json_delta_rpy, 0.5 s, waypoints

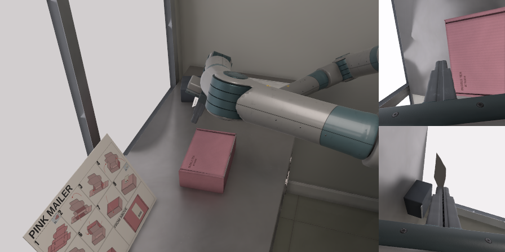R 712 -354 147, 97 -17 -20, 21 5 98, 0. L 715 -91 207, 35 -7 -93, -93 -9 -34, 0. Base. Camera 304 963 1051, 30 -73 -61, -93 -35 -4

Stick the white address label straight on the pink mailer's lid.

{"right": {"position": {"x": -73.9, "y": 189.6, "z": -3.0}, "rotation": {"roll": 0.5, "pitch": -2.6, "yaw": -4.7}}, "left": {"position": {"x": 0.1, "y": -0.1, "z": -0.1}}, "base": {"forward": 0.0, "left": -0.1, "turn_left": 0.0}}
